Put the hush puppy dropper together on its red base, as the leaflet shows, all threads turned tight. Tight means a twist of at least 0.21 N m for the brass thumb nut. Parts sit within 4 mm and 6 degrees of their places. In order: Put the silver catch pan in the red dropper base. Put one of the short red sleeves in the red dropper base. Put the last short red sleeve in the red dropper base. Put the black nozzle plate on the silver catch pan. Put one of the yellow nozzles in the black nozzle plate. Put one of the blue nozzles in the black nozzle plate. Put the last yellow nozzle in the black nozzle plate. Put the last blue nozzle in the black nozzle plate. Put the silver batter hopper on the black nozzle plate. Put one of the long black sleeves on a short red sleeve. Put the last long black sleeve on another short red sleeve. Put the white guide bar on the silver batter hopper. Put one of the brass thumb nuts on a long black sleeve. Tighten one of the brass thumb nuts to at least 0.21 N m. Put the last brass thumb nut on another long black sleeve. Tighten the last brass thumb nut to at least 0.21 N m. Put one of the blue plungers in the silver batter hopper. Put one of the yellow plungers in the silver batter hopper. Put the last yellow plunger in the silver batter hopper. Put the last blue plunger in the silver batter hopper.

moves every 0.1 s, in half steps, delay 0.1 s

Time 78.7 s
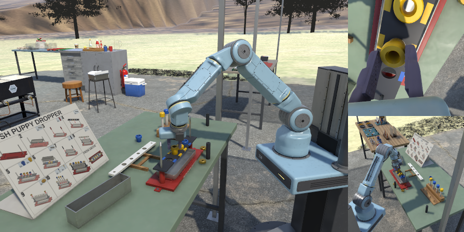C519 R504627500498596526599500510033e563535522

R500520500
R500512500
hold
hold
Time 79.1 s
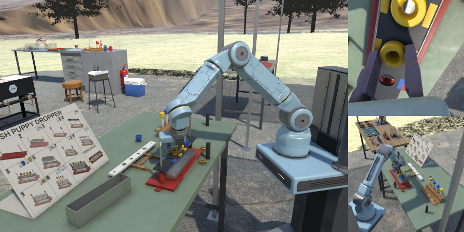C519 R504631500498596526599499510033e562536522

hold
R500500500501500498511
hold
R500500500500500500500
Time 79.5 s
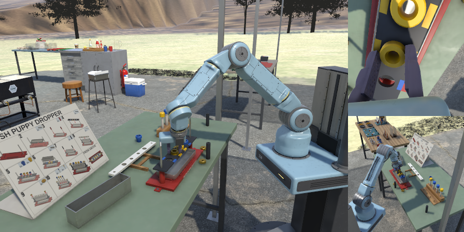C519 R504631500498596527599499510043e562536522

hold
hold
hold
R503492500500500500505
R504482501
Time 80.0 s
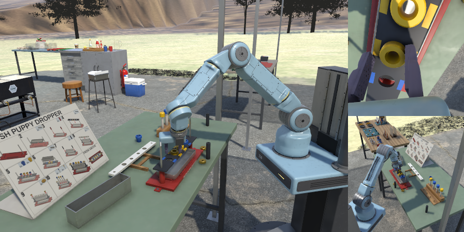C519 R504630500498596527599499510045e562536522

R502466504
R495456509
R488462521500498500500
R479478534500496500500
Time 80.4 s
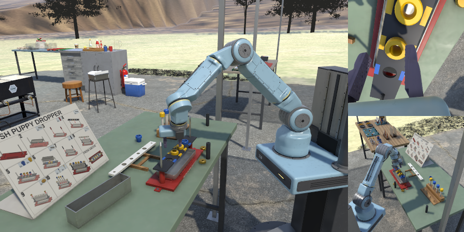C519 R503622502498596527599499511049e565533524

R467494551500494500500
R457506566500494500500
R451516576500494500500
R447520584500492500500
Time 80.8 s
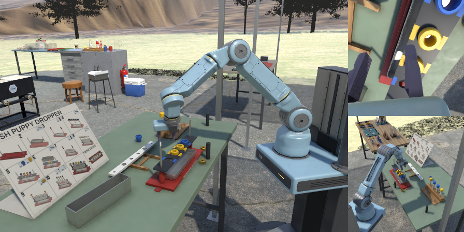C519 R494623516497596526599499515049e562535530

R445522587500492500500
R446522585499492502500
R446524585499490502500
R446522585500490500500
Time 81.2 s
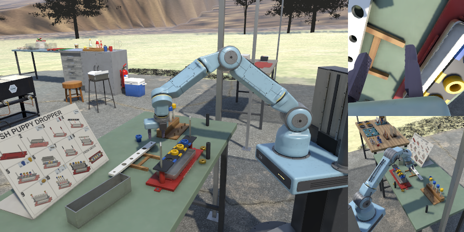C519 R482628535495597526598499522049e556543539

R444522584500492500500
R446522585500492500500
R447522584499492502500
R447522584500492503500
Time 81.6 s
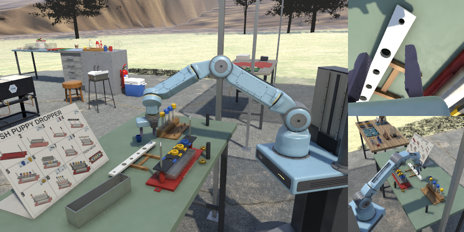C519 R470633553493597525596499528049e549555548

R447522584502492501500
R451520576500492500500
R458518564500494500500
R467514551500494500500
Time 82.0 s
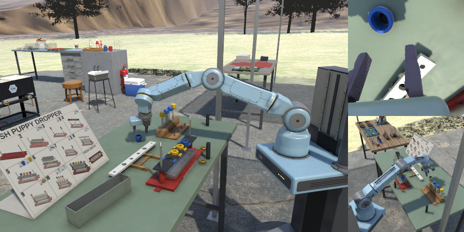C519 R459637570492597524594499533049e543570554

R478510532
R486506520502498501500
R492502509
hold
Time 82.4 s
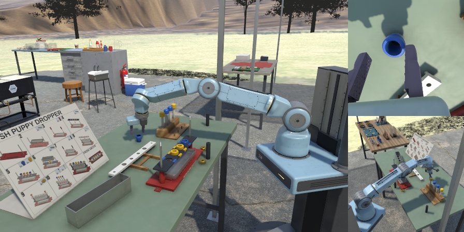C519 R456639575491597525594500535049e540578554

hold
hold
R501510498499500502500
R501520498
R500524500
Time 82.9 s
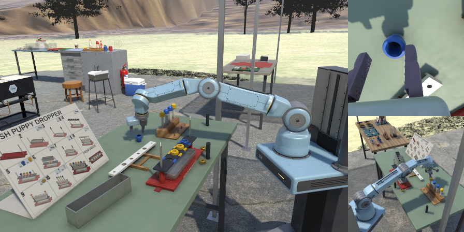C519 R456641575491597524594500535049e541578555

R500522500
R497518500
R497514500
R498508499
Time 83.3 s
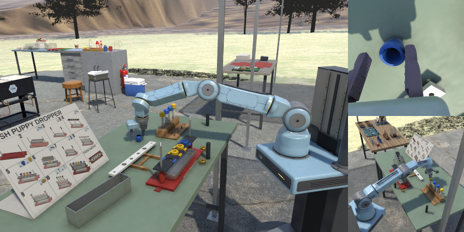C519 R455645575491597524594500535049e540580555

hold
hold
R499500502500500500476
hold
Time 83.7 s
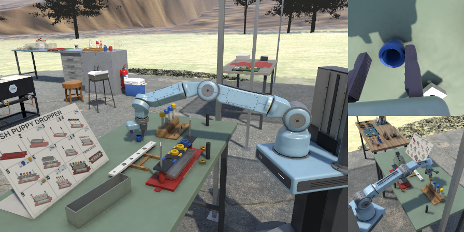C519 R455645575490597524594500535045e540580555

R500500500
hold
hold
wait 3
R500492500
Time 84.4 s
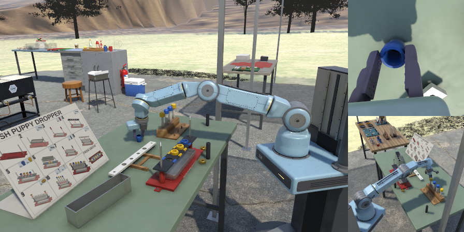C519 R455645575491597524594500535033e540580555

R500480497
R503464490
R508452481500502500500
R518454463500504500500e518444494
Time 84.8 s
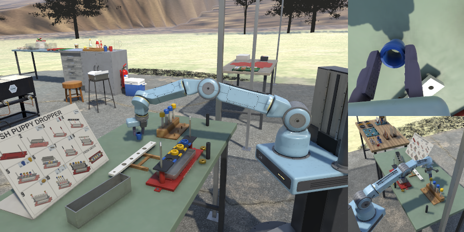C519 R456638573490597524594501535033e541575554

R528464442500504500500
R538472422500506500500
R542474407500508500500
R545476404500508500500
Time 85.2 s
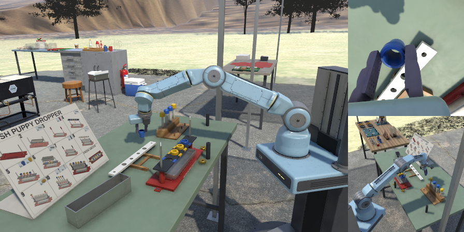C519 R464631557491596525595501530033e546559549

R545476404498508499500
R546476403498508499500
R546476403501508498500
R546474403501508498500
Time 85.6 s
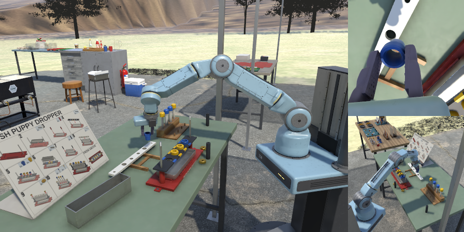C519 R474626536493596525597500525033e552548539

R545476404498508499500
R545476407498508499500e522470461
R546476403500508500500e522474458
R545476404500508500500
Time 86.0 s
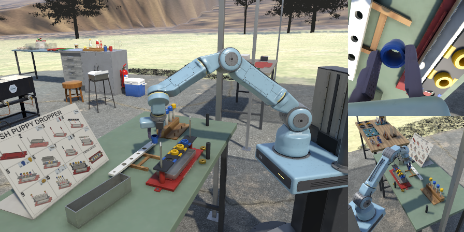C519 R484620514495597525598500519033e557541529

R545480404500508500500
R543492406500508500500
R541508411501508498500
R534518429500506500500
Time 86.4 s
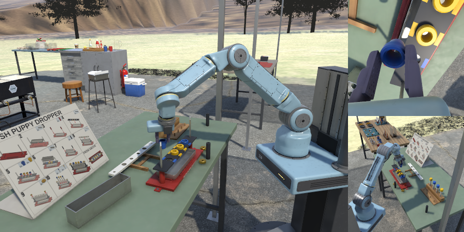C519 R494619494497596526599500513033e561538518

R525524445498504499500
R518520463498504499500
R509514477
hold
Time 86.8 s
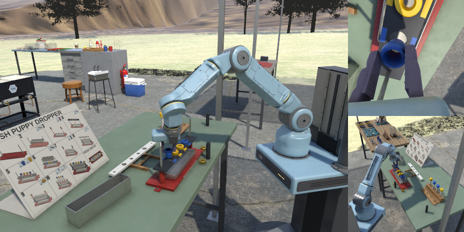C519 R498623485498597526600500510033e561539513

hold
hold
hold
R500500506
R500502513
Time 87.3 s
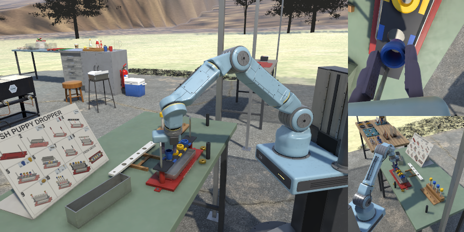C519 R498623485498597526600500510033e561539514

R498502514501500498500
R498504509
R499508504
R500512503
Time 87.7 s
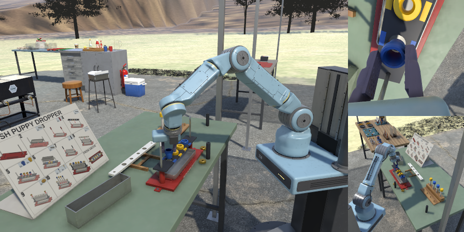C519 R498624487498596526599499510033e560539514

R500514500
R500516500
R500520500
R500526500
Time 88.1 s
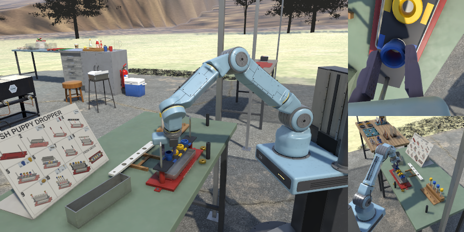C519 R498627488498596526599499510033e559541514

R500522500
R500512500
hold
hold
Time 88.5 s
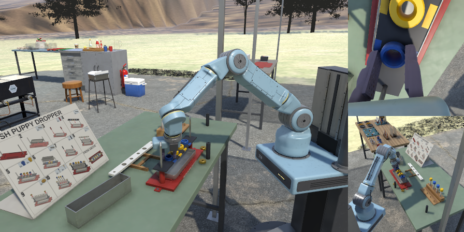C519 R498631488498596526600499510033e558542514

hold
R500500500500500500511
hold
hold
hold
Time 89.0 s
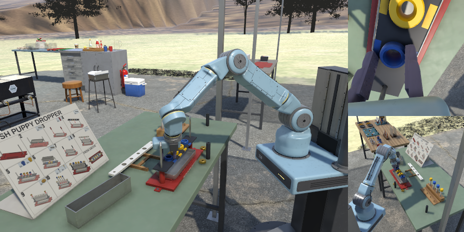C519 R498631488498596526600499510044e558542514

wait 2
R503492500
R506482500
R503464500502500501500
R496450499503498500500
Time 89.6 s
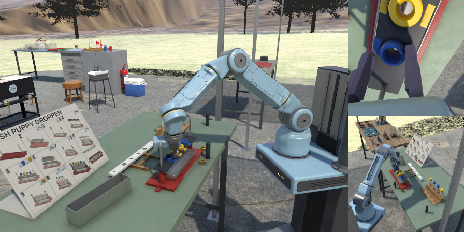C519 R499628488498596526600499510044e560540514

R484438494507492501500
R477434491510486501500
R465442486514480502500
R456456487517478504500
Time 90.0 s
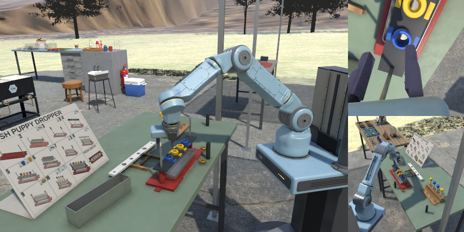C519 R495614486495595532598499517044e562539510

R450468481520474507500
R447472482520472507500
R446478480520472507500
R446484480521472510500
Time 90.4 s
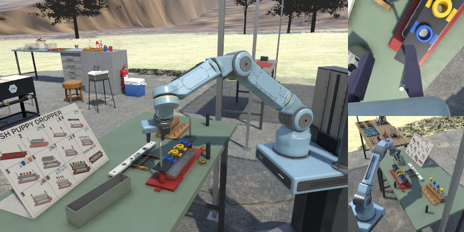C519 R484607482484589543593500536044e559546501

R449488480519472511500
R447494479519472511500
R446506480519472511500
R447520479518472513500
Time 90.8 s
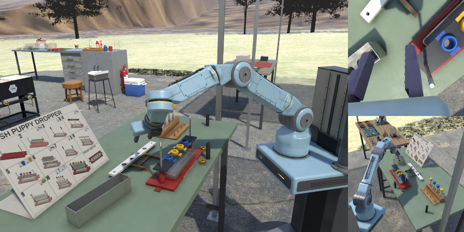C519 R472605478467580550583500555044e557554494

R446542480517472514500e480542486
R446560478515472516500
R447570479514474514500
R453566478513474516500
